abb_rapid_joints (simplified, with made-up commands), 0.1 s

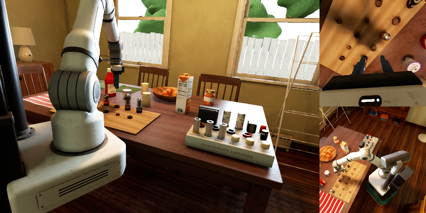R joints -49 33 95 0 52 71, 429 427 146, 0 0 -100, 37 93 0, 46. Torso joints 437. Base. Camera -117 -536 400, 65 69 -32, 74 -67 6
MoveAbsJ [-49.2,33.3,95.2,-0.1,51.6,71.2], v10, fine, tool0;
g_MoveTo 45.5;
Set_torso [436.5];
Set_base [0.0,0.0,0.0];

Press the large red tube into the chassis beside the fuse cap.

MoveAbsJ [-53.6,37.1,90.5,0.0,52.0,74.5], v400, fine, tool0;
Set_base [0.1,0.1,0.0];
